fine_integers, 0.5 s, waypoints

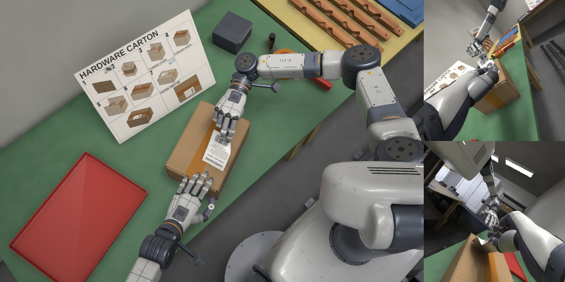R 445 -89 992, -31 63 -71, -31 64 71, 0, tips 15 44 123, 24 52 125, 6 54 123, -10 43 56, -22 42 51. L 360 109 933, 13 -34 -93, -35 86 -36, 34, tips 55 -92 66, 26 -137 105, 5 -145 109, -17 -133 108, -41 -114 95. Base. Camera 148 233 2030, 28 -25 -93, -67 -74 0
44504,-8943,99192,6157,-26830,-11088,0,1453,4365,12309,2398,5192,12510,620,5394,12334,-999,4298,5580,-2179,4154,5104,35965,10934,93341,-5853,29666,-5556,3391,5539,-9221,6566,2599,-13682,10468,458,-14542,10936,-1715,-13303,10816,-4074,-11409,9458,0,0,0

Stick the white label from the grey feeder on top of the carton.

45420,-11289,95025,6190,-26837,-11079,0,2052,5365,12009,2156,4366,12173,595,5027,12146,-1011,4326,5559,-2116,4078,5162,36417,9509,92315,-5788,29705,-5522,3380,5623,-9183,6516,2616,-13732,10402,517,-14563,10915,-1706,-13383,10764,-4081,-11405,9473,-4,79,-2
